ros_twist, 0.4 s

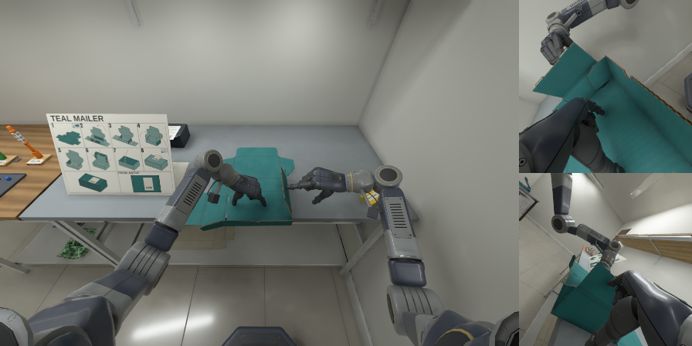R 511 -137 899, 19 56 -81, 7 81 58, 72, tips 15 -12 123, 15 105 124, 6 44 74, -10 40 66, -21 39 59. L 533 35 814, 8 -2 -100, 2 100 -2, 68, tips 14 12 122, 16 -99 125, 6 -44 74, -10 -40 66, -22 -39 60. Base. Camera 111 0 1396, 71 0 -71, 1 -100 0

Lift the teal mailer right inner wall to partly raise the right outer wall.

right_twist: {linear: {x: -0.002, y: -0.050, z: 0.018}, angular: {x: -0.18, y: 0.01, z: 0.01}}
right_gripper: {position: 0.071}
right_thumb: {thumb_x: 0.000, thumb_y: 0.000, thumb_z: 0.000}
right_index: {index_x: 0.000, index_y: 0.000, index_z: 0.000}
right_middle: {middle_x: 0.000, middle_y: 0.000, middle_z: 0.000}
right_ring: {ring_x: 0.000, ring_y: 0.000, ring_z: 0.000}
right_little: {little_x: 0.000, little_y: 0.000, little_z: 0.000}
left_twist: {linear: {x: 0.000, y: 0.000, z: 0.000}, angular: {x: 0.00, y: 0.00, z: 0.00}}
left_gripper: {position: 0.053}
left_thumb: {thumb_x: 0.000, thumb_y: 0.000, thumb_z: 0.000}
left_index: {index_x: 0.000, index_y: 0.005, index_z: 0.001}
left_middle: {middle_x: 0.000, middle_y: 0.000, middle_z: 0.000}
left_ring: {ring_x: 0.000, ring_y: 0.000, ring_z: 0.000}
left_little: {little_x: 0.000, little_y: 0.000, little_z: 0.000}
cmd_vel: {linear: {x: 0.000, y: 0.000}, angular: {z: 0.000}}
